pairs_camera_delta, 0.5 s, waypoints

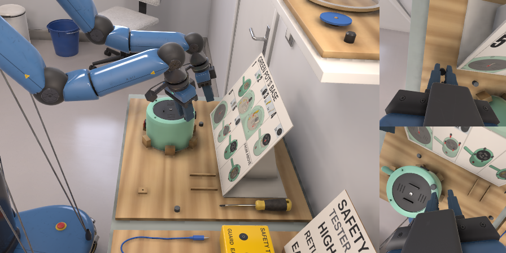R -12 -39 1239, 16 65 74, 64 51 -58, 24. L 75 -113 1525, 28 77 57, 2 59 -81, 15. Base. Camera 870, 7 -80 -59

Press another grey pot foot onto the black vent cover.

R: position x=-16 y=+176 z=-104 rotation rx=-7.6 ry=+8.5 rz=+21.5 | L: position x=-137 y=-26 z=-145 rotation rx=-1.4 ry=+10.6 rz=+8.5 grip=-15 | base forward=+0 left=+0 turn_left=+0.0
